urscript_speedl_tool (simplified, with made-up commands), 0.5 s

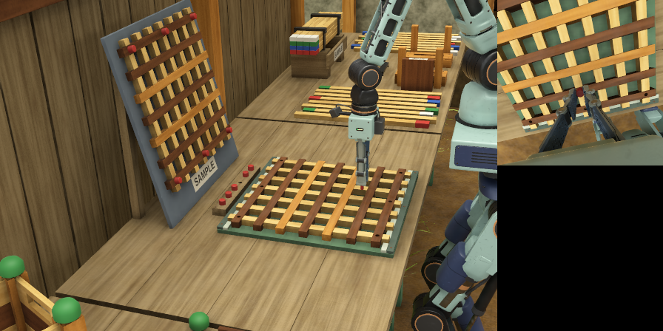R 258 778 1575, 0 100 1, 35 -1 94, 16. Base. Camera 873, -2 42 91, 100 6 0

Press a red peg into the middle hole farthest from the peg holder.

speedl(in_tool([-0.139, -0.007, 0.030, 0.00, 0.00, 0.00]), a=5)
rq_move(240)
set_base([0.000, 0.000, 0.000])
